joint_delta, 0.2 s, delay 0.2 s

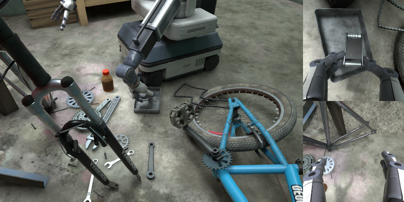R joints -6 91 9 0 -51 88, 634 -111 358, 64 6 -76, 12 -99 2, 126, tips 0 -75 145, 12 74 147, -12 74 147. L joints 30 61 96 -7 -88 -70, 331 370 68, -45 -12 -89, -69 68 26, 36, tips 0 27 145, 12 -27 146, -12 -27 146. Torso joints 25. Camera 681 1176 821, -32 -68 -66, -90 43 0

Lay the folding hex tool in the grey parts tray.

R500500500500500500499t500500500i500500500m500500499 L509486516493519496486t500467485i500528489m500527491
